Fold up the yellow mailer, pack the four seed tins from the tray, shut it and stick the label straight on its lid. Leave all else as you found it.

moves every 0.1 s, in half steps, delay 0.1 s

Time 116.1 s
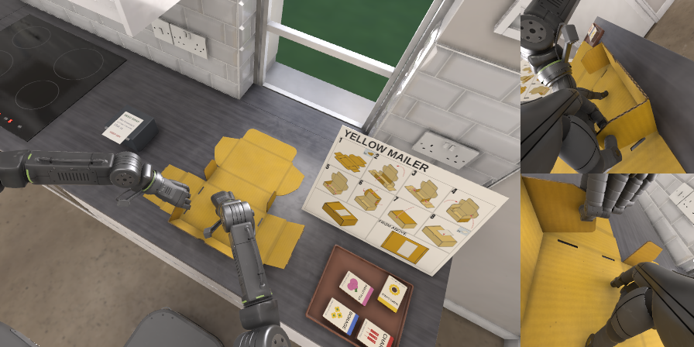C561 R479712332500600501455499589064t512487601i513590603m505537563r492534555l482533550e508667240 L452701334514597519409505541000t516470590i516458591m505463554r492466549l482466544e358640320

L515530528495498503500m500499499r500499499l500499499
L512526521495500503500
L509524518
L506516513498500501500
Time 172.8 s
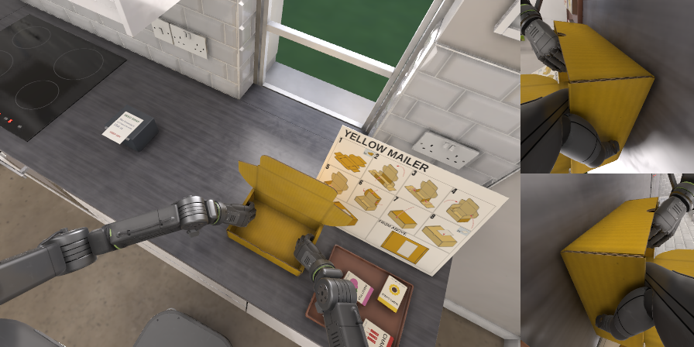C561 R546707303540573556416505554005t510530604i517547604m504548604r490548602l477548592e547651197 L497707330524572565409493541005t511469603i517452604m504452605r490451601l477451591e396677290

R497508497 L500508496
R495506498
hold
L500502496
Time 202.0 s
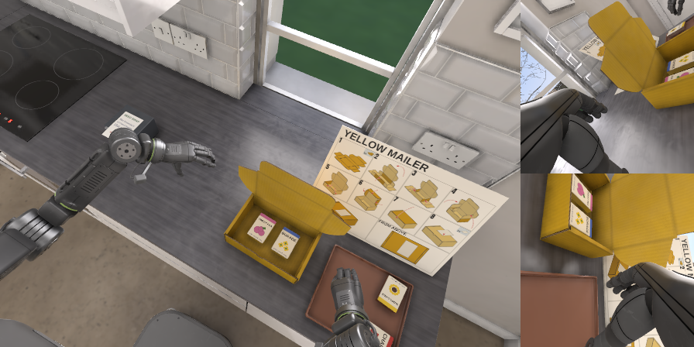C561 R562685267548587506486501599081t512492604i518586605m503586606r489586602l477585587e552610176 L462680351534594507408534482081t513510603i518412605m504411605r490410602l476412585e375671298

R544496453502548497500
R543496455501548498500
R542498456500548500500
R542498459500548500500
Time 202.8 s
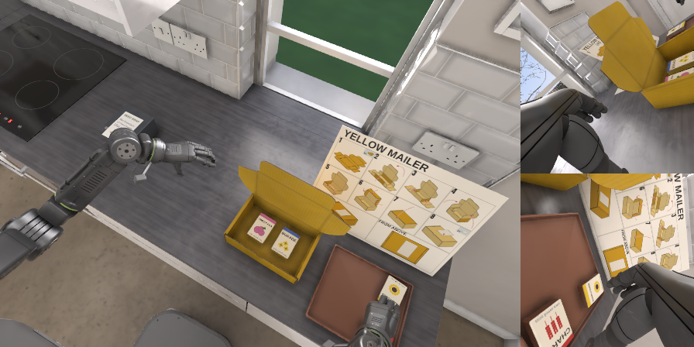C561 R578685252545587480540500592081t512492604i518586605m503586606r489586602l477585587e552607175 L462680351534594507408534482081t513510603i518412605m504411605r490410602l476412585e375671298

R525558473500530500500
R515552483500518500500
hold
hold
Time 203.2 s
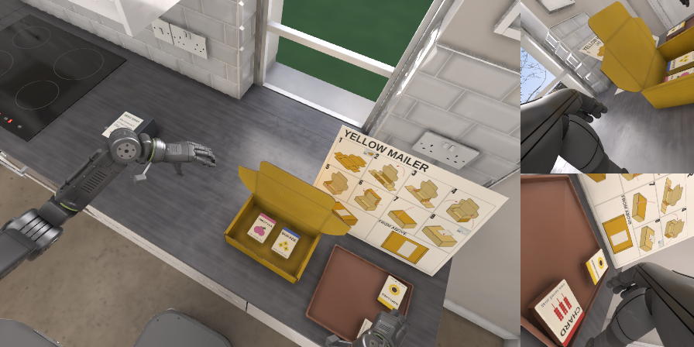C561 R582693248541587472555501583081t512492604i518586605m503586606r489586602l477585587e552615175 L462680351534594507408534482081t513510603i518412605m504411605r490410602l476412585e375671298

hold
hold
hold
hold
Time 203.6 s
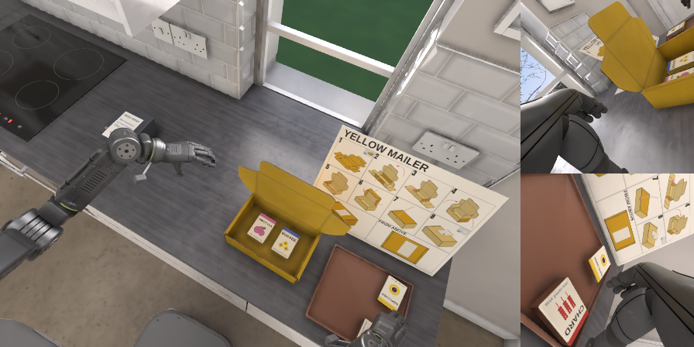C561 R582694247541587472555501583081t512492604i518586605m503586606r489586602l477585587e552616175 L462680351534594507408534482081t513510603i518412605m504411605r490410602l476412585e375671298

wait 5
R496502499t500501501i500501500
R494530501500500497500t500507501i500496500m500495500r500494500l500495502
R492560501t500513500i500490500m500489500r500488500l500491504
R493572500501502498500t500509500m500489500r500488500
R496566499t500506499i500494499m500489500r500488500l500493502
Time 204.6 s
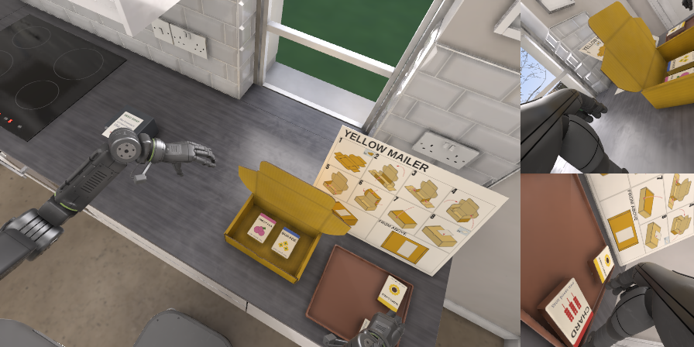C561 R582700248542586472555500583064t512502606i517578607m503578606r490577602l477579590e551624176 L462680351534594507408534482081t513510603i518412605m504411605r490410602l476412585e375671298

R497546498t500505499i500493499m500495500r500495500l500492501
R496528499t500503500i500497500m500495500r500496500
R496514499t500503500i500496500m500496500
Rt501505500i500498500m500498500r500497500l500498500
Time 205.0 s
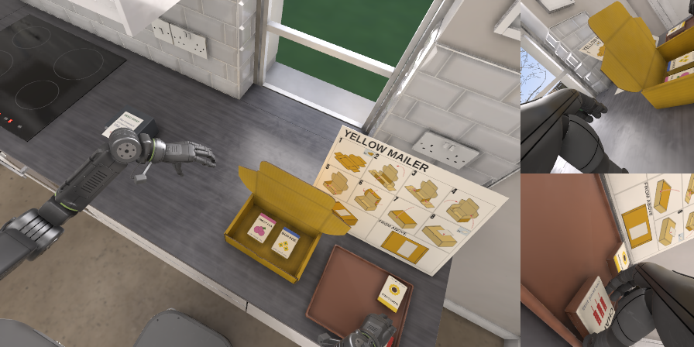C561 R582708248542587472556500583054t511506605i517572605m503571606r490569602l477570592e550630176 L462680351534594507408534482081t513510603i518412605m504411605r490410602l476412585e375671298

Rt503519498i500491499m501495499
Rt505531494i500485498m501491498
R500502497t506534493i500484498m501490498
R500500497t506535492i500482498m501487498r500498500l500498500
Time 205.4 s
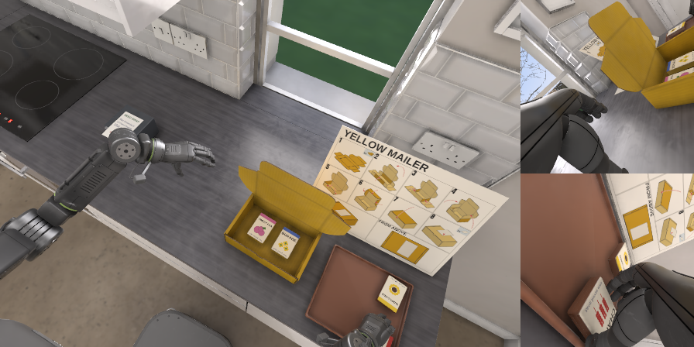C561 R581708248542586472556500583050t510508604i518571605m503571605r490567602l477569592e550630176 L462680351534594507408534482081t513510603i518412605m504411605r490410602l476412585e375671298

R500492497t506534492r500497500l500497500
R498474499t506531493i499483498m500488498
R498436499t504526495i499485498m500489498
R494398501500496500500t502521497i498486499m500492499
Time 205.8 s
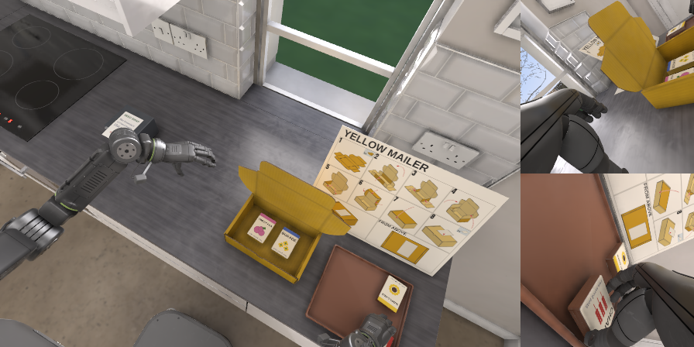C561 R581704248542587472556500583049t514509604i518572605m503569605r490564602l477566592e551626176 L462680351534594507408534482081t513510603i518412605m504411605r490410602l476412585e375671298

R484386508500486500500t500517498i499488499m501494499
R470394520500474500500t500514498i499490499
R460422530500462500500t500512499i499491500m501495500
R457452535500456500500i499489500
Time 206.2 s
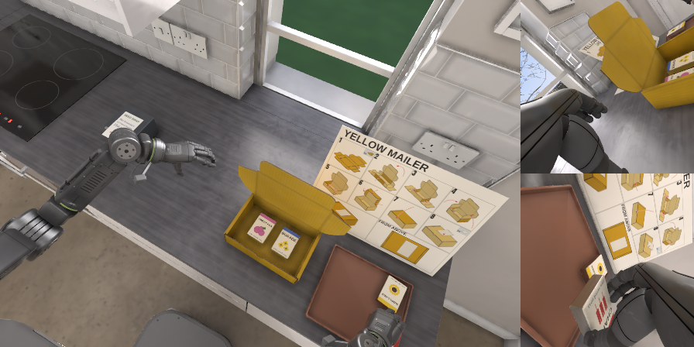C561 R578687251545586478545500589050t514509604i518572605m503569605r490564602l477566592e552609175 L462680351534594507408534482081t513510603i518412605m504411605r490410602l476412585e375671298

R456476537500452500500t500515498i499488499m501495499
R456490537500452500500t500519498i499487499m501495499
R453496537500452500500t500521497i499486499m501494499
R452498539500452500500
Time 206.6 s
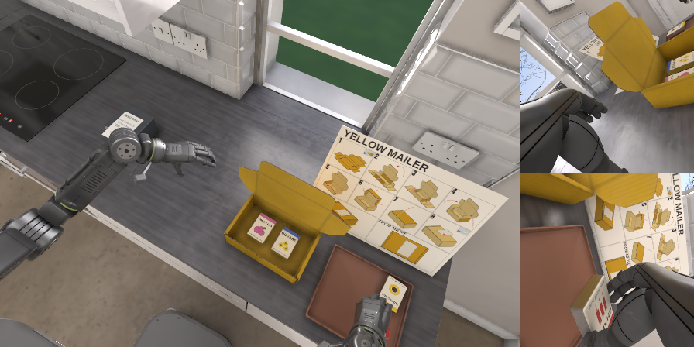C561 R571684258549586490519500598049t513508604i518572605m503569605r490564602l477566592e552606175 L462680351534594507408534482081t513510603i518412605m504411605r490410602l476412585e375671298

R449498542500452500500
R444500546500452500500
R440500551500452500500
R435500554500452500500
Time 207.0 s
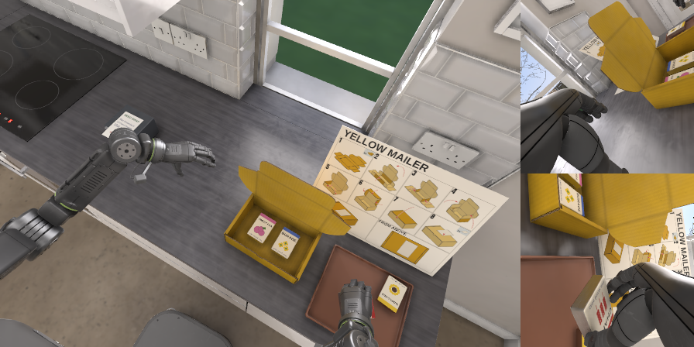C561 R562684266550586504491501600049t512508604i518572606m503569606r490564602l477566592e552611175 L462680351534594507408534482081t513510603i518412605m504411605r490410602l476412585e375671298

R428500564502452501500
R419500572502452501500e495614521
R410500582502452501500e492622541
R402500589500452500500
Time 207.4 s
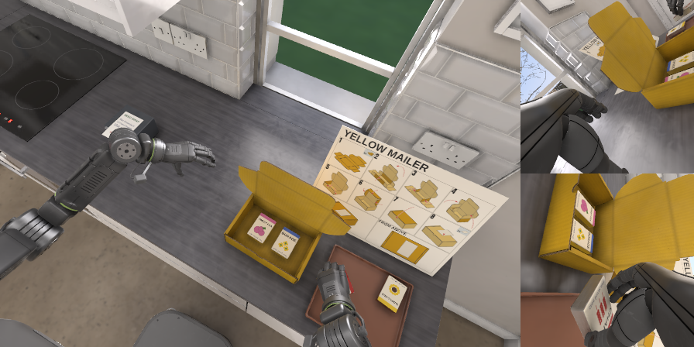C561 R550685278547587518464500593049t512508604i518572606m503569606r490564602l477566592e551629178 L462680351534594507408534482081t513510603i518412605m504411605r490410602l476412585e375671298

R398498594501452498500
R396498595501450498500
R397498593501450498500
R397500593500452500500
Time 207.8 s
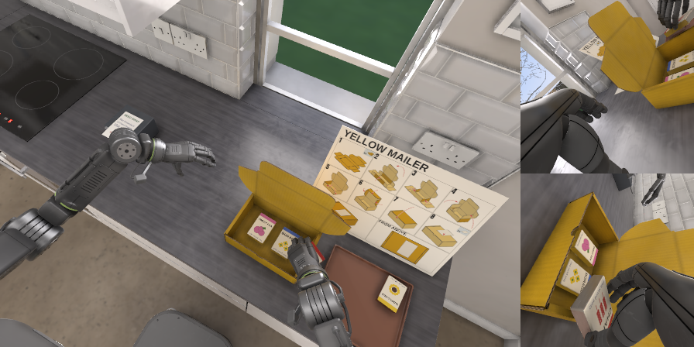C561 R532685295540586530439501580049t512508604i518572606m503569606r490564602l477566592e549646193 L462680351534594507408534482081t513510603i518412605m504411605r490410602l476412585e375671298

R400500592500452500500
R401504591502454501500
R408518584502458501500
R422534572502464501500
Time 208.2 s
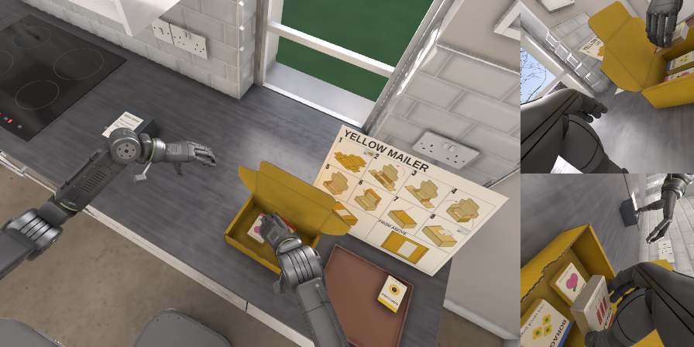C561 R516687311531587540420501560049t512508604i518572606m503569606r490564602l477566592e544654211 L462680351534594507408534482081t513510603i518412605m504411605r490410602l476412585e374671298

R448530546500476500500
R475518521
hold
hold
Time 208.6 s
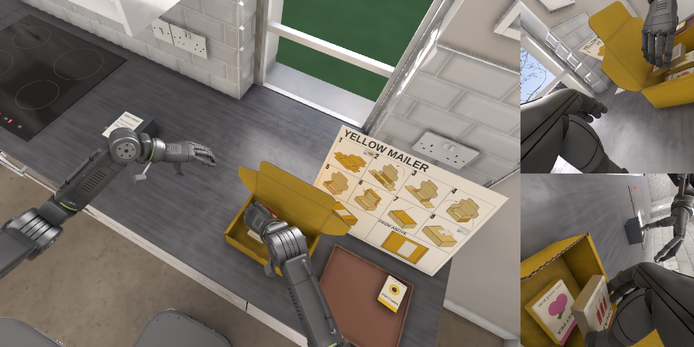C561 R509691317526587542414501552049t512508604i518572606m503569606r490564602l477566592e541657218 L462680351534594507408534482081t513510603i518412605m504411605r490410602l476412585e374671298

R500500497
hold
hold
hold
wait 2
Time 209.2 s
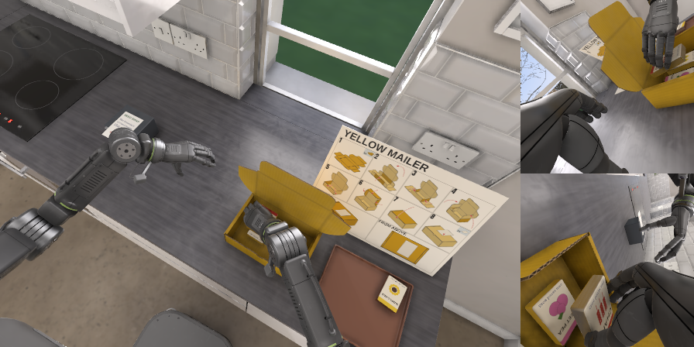C561 R509691317526587542414501552049t512508604i518572606m503569606r490564602l477566592e541657218 L462680351534594507408534482081t513510603i518412605m504411605r490410602l476412585e374671298

R500500497
hold
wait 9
R497522498502498501500
R498546496
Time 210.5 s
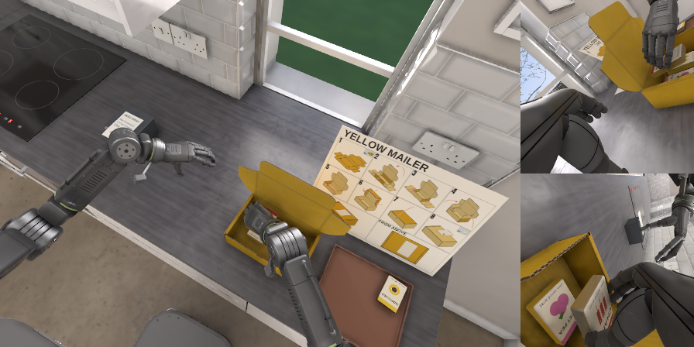C561 R509691317526587542414501552049t512508604i518572606m503569606r490564602l477566592e541658218 L462680351534594507408534482081t513510603i518412605m504411605r490410602l476412585e374671298

R498562496
R500562497
R500548497
R500534497
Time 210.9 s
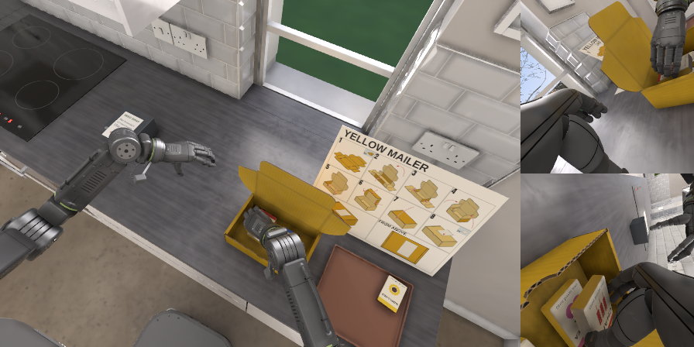C561 R509701317525587543414500551049t512508604i518572606m503569606r490564602l477566592e539661217 L462680351534594507408534482081t513510603i518412605m504411605r490410602l476412585e374671298

R500518497
hold
R500508497
Rt501522497m502493499
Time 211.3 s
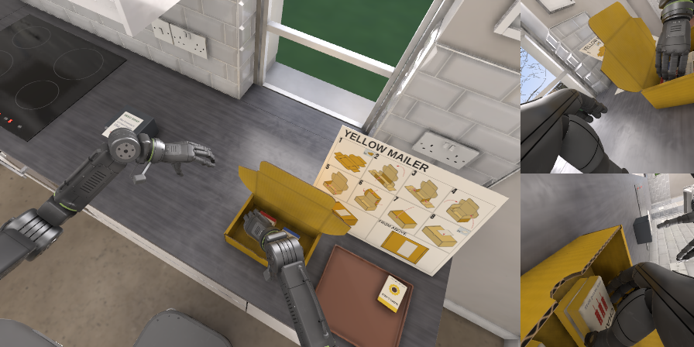C561 R509703317525586544414499551049t512508604i517572606m502569605r490564602l477566592e538661216 L462680351534594507408534482081t513510603i518412605m504411605r490410602l476412585e375671298

Rt501523496
Ri500485498
Rt502524496
Rt501512499i500493500m501496500
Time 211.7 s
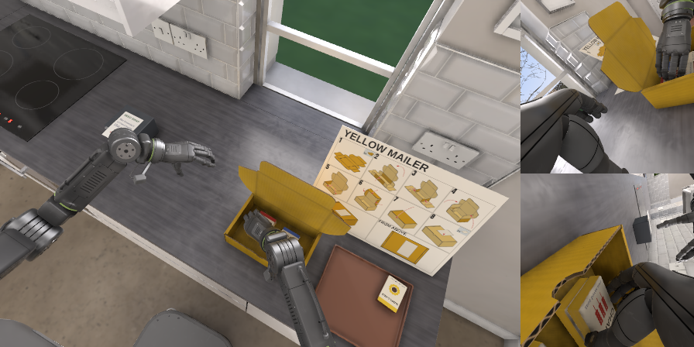C561 R509703317525586544414499551049t512508604i518571605m502569604r490564602l477566592e538661216 L462680351534594507408534482081t513510603i518412605m504411605r490410602l476412585e375671298

R498508499t500501500i499500500m500500501
Rt500499500i500501500m500501500r500501500l500501500
R498504499t500499500i500502500m500502500r500502500l500502500
R500482500t500499500i500502500m501504500r500503500l500503500
R500444500t500498500i500503500m501504501r500504500l500504500
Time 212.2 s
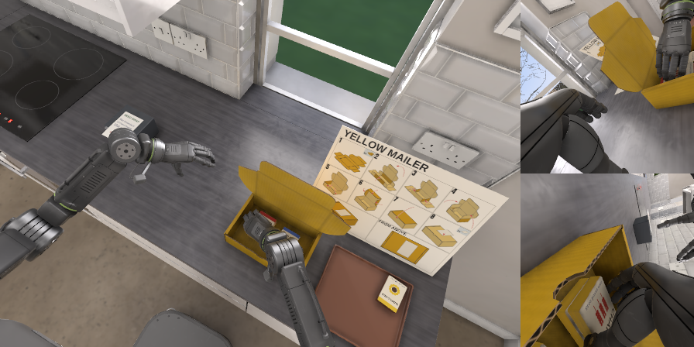C561 R509704317525586544414499551053t512506604i517574605m502569604r490565602l477567592e538661216 L462680351534594507408534482081t513510603i518412605m504411605r490410602l476412585e375671298

R510414493t500491500i500508500m501511501r500513500l500512498
R528404479t501487500i500511500m501514501r500519500l500516496
R554420460i500508500
R582446443500502500500
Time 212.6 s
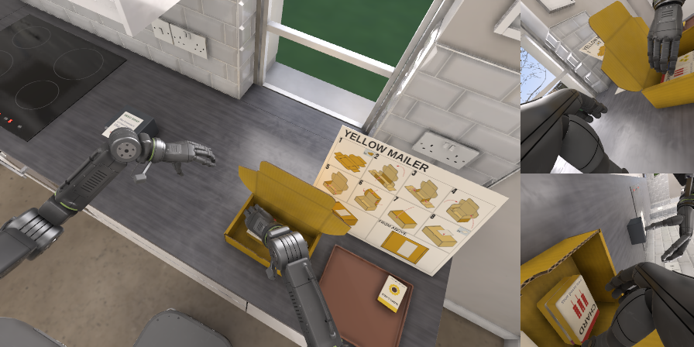C561 R512691315526586543414500551076t512495605i517584606m503582605r490581603l477582589e543655214 L462680351534594507408534482081t513510603i518412605m504411605r490410602l476412585e374671298

R600472432t500499500
R609488426
R612494426498502499500l499501500
R613496424498504499500
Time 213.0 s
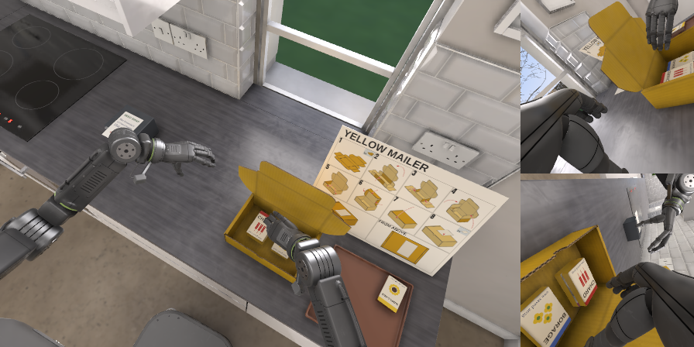C561 R529686304526586543414500552080t513493604i517585606m503586605r490586602l477585588e550646200 L462680351534594507408534482081t513510603i518412605m504411605r490410602l476412585e374671298

R613496424
R613496424
R612496426498502499500
R612496429498504499500
